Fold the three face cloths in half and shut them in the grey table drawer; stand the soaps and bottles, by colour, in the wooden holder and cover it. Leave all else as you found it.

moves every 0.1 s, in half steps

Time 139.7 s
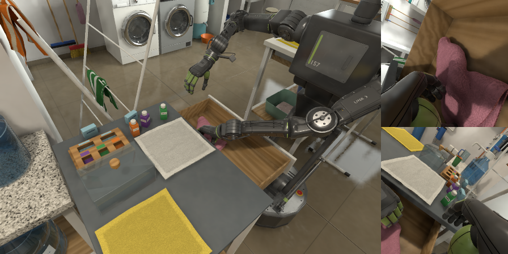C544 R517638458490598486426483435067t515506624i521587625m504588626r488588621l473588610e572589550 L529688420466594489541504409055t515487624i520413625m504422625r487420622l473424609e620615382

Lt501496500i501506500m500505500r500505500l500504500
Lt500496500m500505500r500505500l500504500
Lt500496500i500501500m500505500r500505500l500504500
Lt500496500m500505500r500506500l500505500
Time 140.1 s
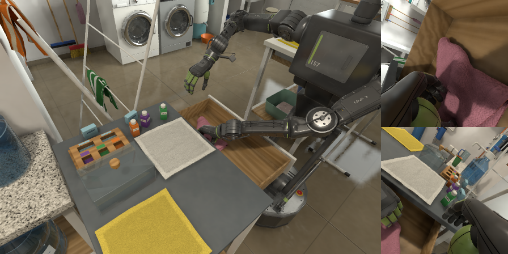C544 R517638458490598486426483435067t515506624i521587625m504588626r488588621l473588610e572589550 L529688420466594489541504409048t515483624i520413625m504428625r487426622l473428609e620615382

Lt500496500m500505500r500506500l500505500
Lt501496500m500505500r500506500l500505500
Lt501501500m500505500r500506500l500505500
Lm500505500r500506500l500505500
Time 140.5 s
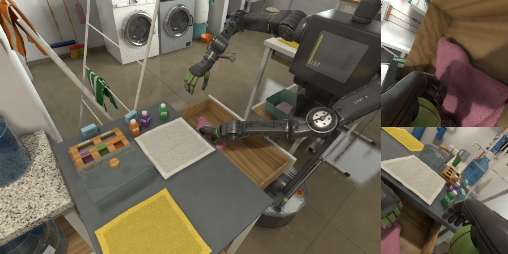C544 R517638458490598486426483435067t515506624i521587625m504588626r488588621l473588610e572589550 L529688419466594489541504409043t515481624i520412625m504433625r487433622l472434609e620615382

Lm500505500r500506500l500505500
Lm500505500r500506500l500506500
Lm500505500r500506500l500506500
R503498499 Lm500505500r500506500l500506500
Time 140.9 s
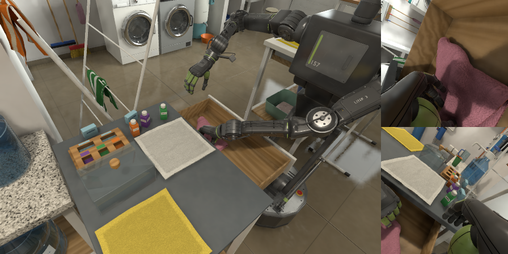C544 R517638458490598486426483435067t515506624i521587625m504588626r488588621l473588610e572589550 L529688419466594489541504409041t515482624i520412625m504440626r487441622l472442609e620615382

Lm500505500r500506500l500506500
Lm500506500r500506500l500506500
Lm500506499r500506500l500506500
Lm500506499r500506499l500505500
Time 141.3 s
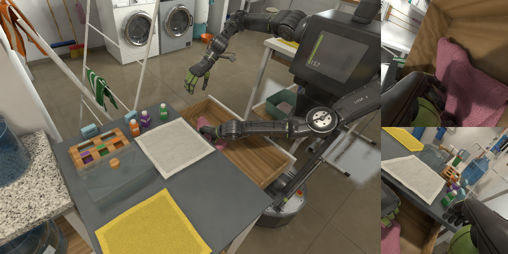C544 R517638458490598486426483435067t515506624i521587625m504588626r488588621l473588610e572589550 L529688419466594489541504409038t515482624i520412625m504446625r487448622l472449610e620615382

Lm500505500r500506499
Lm500504500
Lm500505500
Lt501489499i501506501m500501499r500485500l500489500
